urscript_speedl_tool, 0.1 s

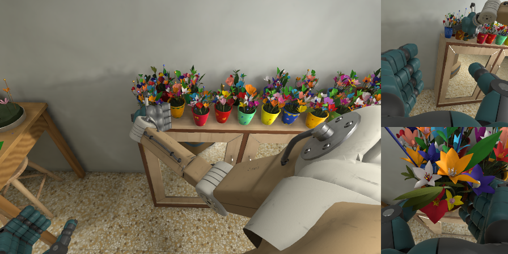R -167 624 718, -4 50 87, 100 -2 6, 67, tips 0 -48 180, 43 45 183, 14 45 183, -14 45 183, -43 45 183. L -404 629 235, 23 3 97, 96 -15 -22, 98, tips 0 63 181, 43 -60 184, 14 -60 184, -14 -60 184, -43 -60 184. Camera 1554, 0 70 71, 100 0 0

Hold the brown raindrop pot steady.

speedl(in_tool([-0.023, -0.114, -0.063, 0.61, -0.01, -0.31]), a=5) # right
rq_move(171) # right
set_thumb([0.000, 0.000, 0.000]) # right
set_index([0.000, 0.000, 0.000]) # right
set_middle([0.000, 0.000, 0.000]) # right
set_ring([0.000, 0.000, 0.000]) # right
set_little([0.000, 0.000, 0.000]) # right
speedl(in_tool([0.000, 0.000, 0.000, 0.00, 0.00, 0.00]), a=5) # left
rq_move(93) # left
set_thumb([0.000, 0.000, 0.000]) # left
set_index([0.000, 0.000, 0.000]) # left
set_middle([0.000, 0.000, 0.000]) # left
set_ring([0.000, 0.000, 0.000]) # left
set_little([0.000, 0.000, 0.000]) # left
